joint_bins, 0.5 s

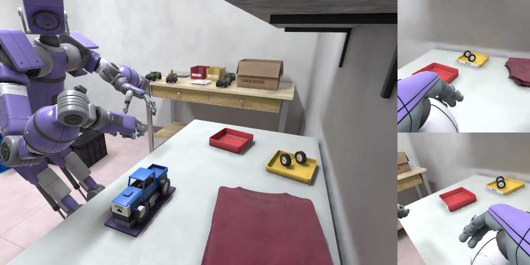R joints 48 28 12 101 76 -99 10, 477 -212 173, -25 64 -73, 93 36 0, 63, tips 15 8 124, 24 86 126, 6 86 125, -10 40 67. L joints 80 28 -69 135 19 -99 115, 444 -31 183, 25 -51 -82, -93 -36 -5, 96, tips 15 12 123, 21 -106 124, 4 -106 125, -13 -107 122. Torso joints 453. Base. Camera 830 -871 475, -15 91 -39, 99 17 2

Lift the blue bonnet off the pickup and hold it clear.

128 128 128 128 128 128 128 169 128 128 128 128 128 128 128 128 128 128 128 128 128 128 128 128 128 127 128 255 128 128 128 128 128 128 128 128 128 128 128 128 128 180 122 93
